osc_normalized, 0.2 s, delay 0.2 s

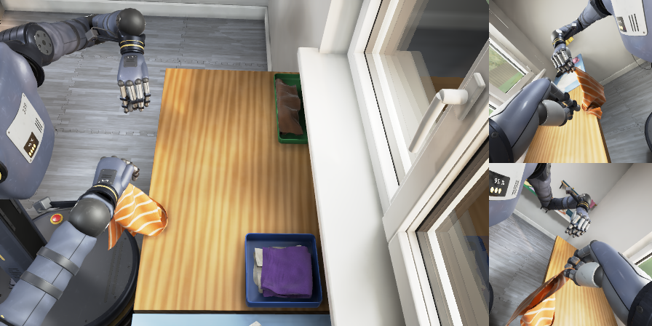R 327 -89 978, 3 41 -91, 5 91 41, 0, tips 17 49 124, 21 61 125, 4 49 125, -12 52 120, -28 52 109. L 325 140 978, 4 -41 -91, -10 91 -41, 0, tips 14 -54 119, 26 -48 125, 4 -40 122, -13 -51 122, -27 -53 109. Base. Camera 577 -668 1846, 4 59 -80, 100 0 5

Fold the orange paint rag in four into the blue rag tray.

[0.000, 0.000, 0.000, 0.000, 0.000, 0.000, 1.00, 0.000, 0.000, 0.000, 0.000, 0.000, 0.000, 0.000, 0.000, 0.000, 0.000, 0.000, 0.000, 0.000, 0.000, 0.000, 0.000, 0.000, 0.000, 0.000, 0.000, 0.000, 1.00, -0.006, 0.006, -0.005, 0.007, -0.006, 0.002, 0.000, 0.000, 0.000, 0.000, 0.000, 0.000, 0.000, 0.000, 0.000, 0.000, 0.000, 0.000]
